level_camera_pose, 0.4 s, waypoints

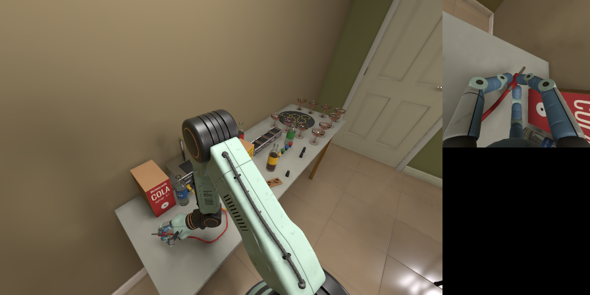R -239 708 331, -81 58 -1, -30 -41 86, 11, tips 0 -15 145, 8 4 145, -14 9 146. Base. Head -38 38. Camera 771, 0 62 79, 100 0 0
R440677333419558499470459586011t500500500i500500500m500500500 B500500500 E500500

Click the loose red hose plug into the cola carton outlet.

R442677341422557525499459591000t500503499i499499499m503497498
